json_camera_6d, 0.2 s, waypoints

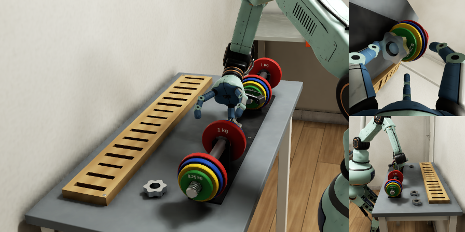R 122 14 1212, -25 74 -62, -33 -67 -66, 108, tips 0 -65 147, 53 30 147, -53 31 147. Base. Camera 635, -6 -91 -42
{"arm": {"position": [0.122, 0.014, 1.212], "rotation": [0.909, -0.039, -0.416, -0.332, -0.670, -0.663], "gripper": 0.108, "thumb": [0.000, -0.065, 0.147], "index": [0.053, 0.030, 0.147], "middle": [-0.053, 0.031, 0.147]}, "base": [0.000, 0.000, 0.000]}

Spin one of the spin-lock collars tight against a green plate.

{"arm": {"position": [0.149, 0.009, 1.197], "rotation": [0.903, -0.050, -0.426, -0.348, -0.667, -0.659], "gripper": 0.109, "thumb": [0.000, -0.066, 0.146], "index": [0.053, 0.030, 0.147], "middle": [-0.053, 0.031, 0.147]}, "base": [-0.001, 0.000, 0.000]}
